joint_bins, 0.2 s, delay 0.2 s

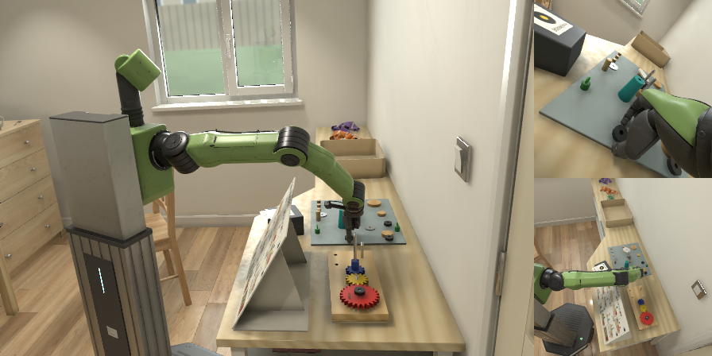R joints -52 104 74 30 86, 427 -551 24, 0 0 -100, 92 38 0, 22, tips 15 21 124, 15 73 125, 6 43 74, -10 41 66. Torso joints 620. Base. Camera -898 -1096 737, 79 52 -32, 53 -85 -6

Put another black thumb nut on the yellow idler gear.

128 128 128 128 128 33 128 130 128 128 126 128 128 128 128 128 128 128 128 128 128 128
